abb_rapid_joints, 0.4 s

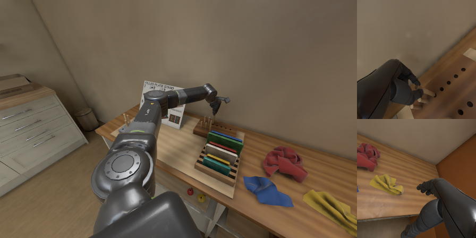R joints 111 49 -92 108 -106 79 -119, 503 -189 312, 0 0 -100, 100 0 0, 96, tips 15 -12 123, 21 106 124, 4 106 125, -13 107 122, -28 104 102. L joints 85 62 -88 64 71 -49 28, 601 542 155, 5 2 -100, -94 -33 -6, 0, tips 15 -36 125, 16 -58 125, 7 -45 63, -10 -43 56, -22 -42 51. Torso joints 325. Base. Head 60 36. Camera 47 77 612, 40 70 -59, 86 -51 -2
T_ROB_R: MoveAbsJ [110.8,48.8,-92.4,108.5,-105.8,79.2,-118.5], vmax, fine, tool0;
T_ROB_R: g_MoveTo 96.0;
T_ROB_R: Set_thumb [14.9,-12.0,123.1];
T_ROB_R: Set_index [21.1,105.6,124.2];
T_ROB_R: Set_middle [3.9,106.3,125.3];
T_ROB_R: Set_ring [-12.5,106.7,121.6];
T_ROB_R: Set_little [-28.1,104.4,102.2];
T_ROB_L: MoveAbsJ [85.2,62.4,-88.2,63.9,70.9,-48.8,28.3], vmax, fine, tool0;
T_ROB_L: g_MoveTo 0.0;
T_ROB_L: Set_thumb [15.0,-36.5,124.5];
T_ROB_L: Set_index [15.8,-57.9,125.2];
T_ROB_L: Set_middle [6.7,-44.8,62.6];
T_ROB_L: Set_ring [-10.1,-42.7,56.1];
T_ROB_L: Set_little [-21.9,-41.8,51.0];
Set_torso [325.1];
Set_base [0.0,0.0,0.0];
Set_head [59.6,35.8];

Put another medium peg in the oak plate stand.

T_ROB_L: MoveAbsJ [85.2,62.8,-88.1,64.4,70.8,-48.8,28.5], vmax, fine, tool0;
T_ROB_L: Set_thumb [16.8,-50.7,119.7];
T_ROB_L: Set_index [18.2,-44.1,120.3];
T_ROB_L: Set_middle [6.6,-44.8,62.6];
T_ROB_L: Set_ring [-10.6,-42.2,56.2];
T_ROB_L: Set_little [-21.5,-41.9,50.9];
Set_base [-0.1,0.2,0.0];
